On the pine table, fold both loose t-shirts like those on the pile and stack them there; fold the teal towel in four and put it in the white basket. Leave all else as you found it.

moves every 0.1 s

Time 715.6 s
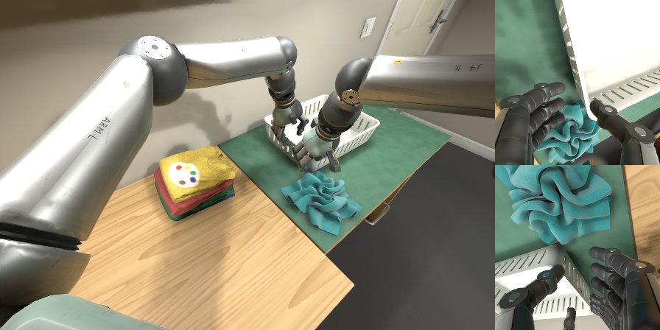C546 R547611367498594533404507474032t500474645i523524647m500524646r477524647e592519288 L538611397531594516591466525032t500525645i523476647m500476646r477476647e462531331 E516545

hold
hold
hold
hold
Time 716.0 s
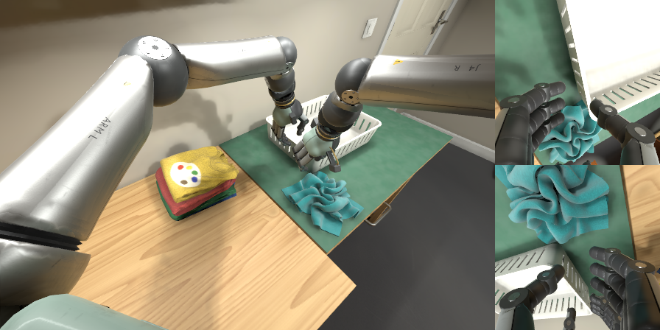C546 R547611367498594533404507475032t500474645i523524647m500524646r477524647e592519288 L539611397531594516591465524032t500525645i523476647m500476646r477476647e463531331 E516545

hold
hold
R500499498 L499499498
R503500492499497499500i500501500m500501500r500501500 L498500493499499501500t500501500m500499500r500499500
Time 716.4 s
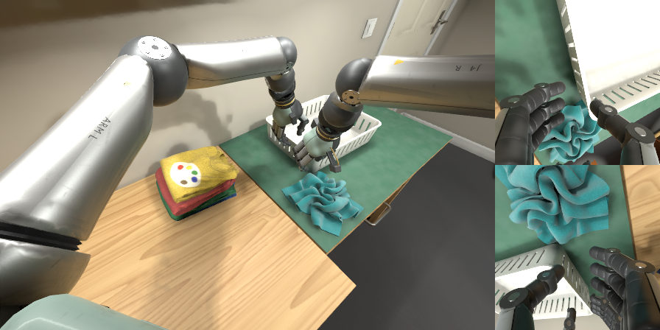C546 R548611367499594533404507475032t500474645i523524647m500524646r477524647e593519287 L539611397531594516591465524032t500525645i523476647m500476646r477476647e463531331 E516545

R506501485498493499500t500499500r500502500 L497500488498498502500t500502500i500499500
R507501481497491498500i500502500m500502500 L496500485498498503500r500498500
R508502480497491498500i500501500m500501500 L496500483498498504500m500499500r500499500
R508502479497490498500t500498500i500502500m500502500r500501500 L495500483498498504500t500502500i500498500m500498500r500498500
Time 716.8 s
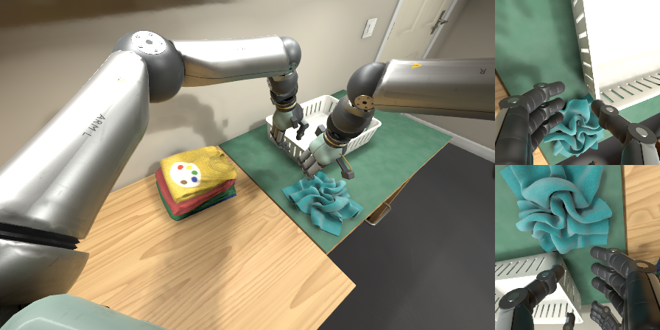C546 R550612360497596529408509463034t500473645i523525647m500525647r477525647e597518284 L537611391527595514591470528034t500527645i523475647m500475646r477475647e462530331 E516545

R508502477496489498500i500501500m500501500 L495500482498498503500t500501500r500499500
R509502476496489498500t500498500i500502500m500502500r500502500 L495501481497498504500t500502500i500498500m500498500r500498500
R509503476496489498500i500501500m500501500r500501500 L495502481497497504500r500499500
R509504476495488497500t500498500i500502500m500502500r500502500 L495502480497497504500t500502500i500498500m500498500r500498500
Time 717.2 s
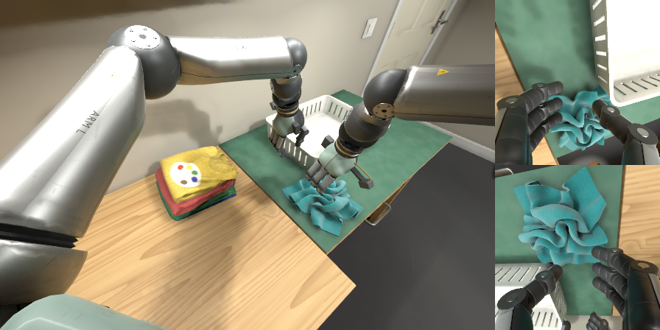C546 R555613349496597523417509445038t500472645i523527647m500527647r477527647e603516280 L535612383520597511591477533038t500529645i523473647m500473647r477473647e460528331 E516545

R508506475495487497500t500499500i500501500m500501500r500501500e505496494 L494503479497497505500i500499500m500499500r500499500
R507507476496487497500t500498500i500502500m500502500r500502500 L494506478497497505500t500502500i500498500m500498500r500498500
R506508477496488497500i500501500m500501500r500501500 L495509479497497504500m500499500r500499500
R506510478496489498500t500498500i500502500m500502500r500502500 L495511480497497504500t500502500i500498500m500498500r500498500
